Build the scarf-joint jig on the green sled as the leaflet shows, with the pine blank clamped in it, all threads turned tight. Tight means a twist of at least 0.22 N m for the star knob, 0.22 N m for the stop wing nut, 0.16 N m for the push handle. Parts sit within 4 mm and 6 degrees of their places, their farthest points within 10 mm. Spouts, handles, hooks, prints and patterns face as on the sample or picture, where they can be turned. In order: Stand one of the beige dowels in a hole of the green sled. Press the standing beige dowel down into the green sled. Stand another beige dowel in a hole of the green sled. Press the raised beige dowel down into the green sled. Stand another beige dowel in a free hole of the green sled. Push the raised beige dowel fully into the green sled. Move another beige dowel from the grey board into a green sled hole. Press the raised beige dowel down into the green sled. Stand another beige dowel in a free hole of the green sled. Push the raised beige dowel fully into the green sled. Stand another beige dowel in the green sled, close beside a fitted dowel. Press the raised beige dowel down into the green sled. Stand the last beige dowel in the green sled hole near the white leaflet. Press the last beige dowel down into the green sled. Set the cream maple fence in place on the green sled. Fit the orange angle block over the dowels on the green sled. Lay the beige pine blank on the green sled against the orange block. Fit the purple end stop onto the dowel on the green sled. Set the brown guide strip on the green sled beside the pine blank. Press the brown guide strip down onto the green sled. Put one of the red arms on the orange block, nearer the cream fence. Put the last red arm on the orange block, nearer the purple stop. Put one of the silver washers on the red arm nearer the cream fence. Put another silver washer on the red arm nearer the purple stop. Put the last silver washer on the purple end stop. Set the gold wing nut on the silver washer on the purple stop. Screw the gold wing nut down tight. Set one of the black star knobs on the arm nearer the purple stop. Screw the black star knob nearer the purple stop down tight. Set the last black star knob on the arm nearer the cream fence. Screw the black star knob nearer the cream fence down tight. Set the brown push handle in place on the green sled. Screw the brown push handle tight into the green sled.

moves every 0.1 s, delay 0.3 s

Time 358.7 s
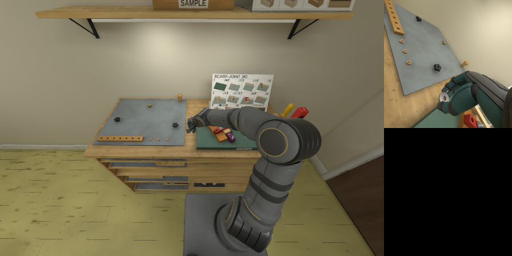C551 R506645366500600501461499592019t513523605i520553605m505555605e550558284 E500549

R576500496500507500500
R575500496500506500500
R575501496500506500500
R572504496500505500500
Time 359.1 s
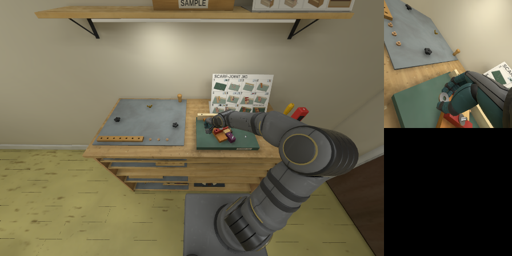C551 R529645364500600500468500595019t513523605i520553605m505555605e560558277 E500549

R568508497500504499500
R555513497
R536517498
R518516499499501500500
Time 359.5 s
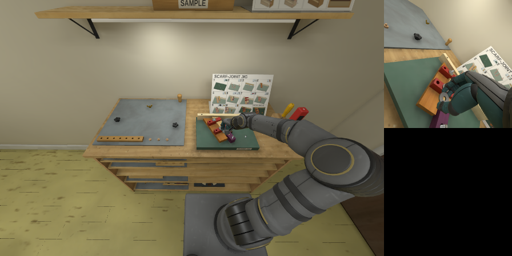C551 R552646363499600500473499596019t513523605i520553605m505555605e572561271 E500549

hold
hold
hold
hold
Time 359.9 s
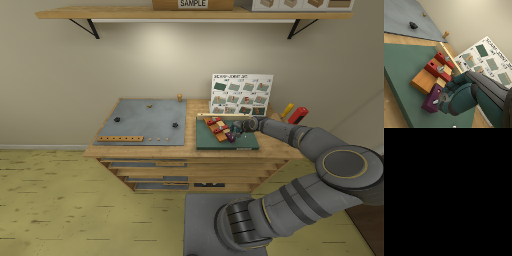C551 R564650362500600500475500597019t513523605i520553605m505555605e580565269 E500549

hold
hold
hold
R499500501
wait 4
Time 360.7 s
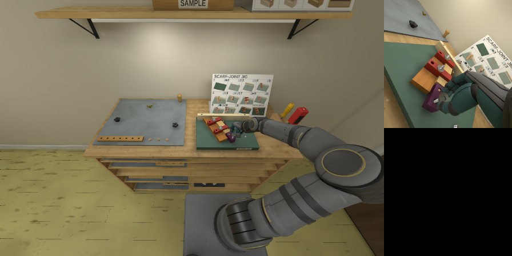C551 R564651362500600500475500597019t513523605i520553605m505555605e580565270 E500549

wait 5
R500504500502500499500
R499507500503500499500
R499508500
R499507500
R500505501
